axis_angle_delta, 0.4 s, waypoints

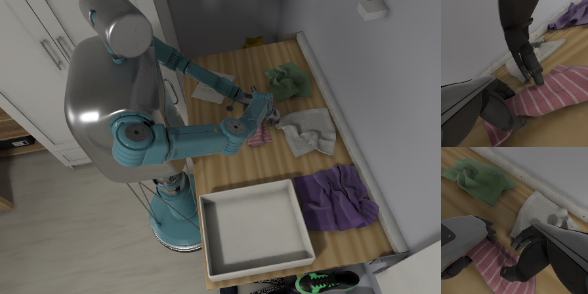R 482 82 826, -40 23 -89, 91 0 -41, 47, tips 15 16 124, 21 78 126, 4 78 125. L 462 153 798, 9 -12 -99, -100 2 -9, 33, tips 15 -24 125, 21 -71 125, 4 -72 125. Base. Camera 257 -713 1915, 1 55 -84, 98 -18 -11

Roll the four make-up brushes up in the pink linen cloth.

right position: -0.5 -1.7 2.2; rotation: 0.08 -1.00 0.00 7.3; gripper: 4.9; thumb: 0.0 -0.1 0.0; index: 0.0 0.2 0.0; middle: 0.0 0.1 0.0
left position: 0.0 0.0 0.0; rotation: 0.27 0.94 -0.22 0.4; gripper: 3.1; thumb: 0.0 0.0 0.0; index: 0.0 0.1 0.0; middle: 0.0 0.0 -0.1
base: 0.1 0.0 0.0
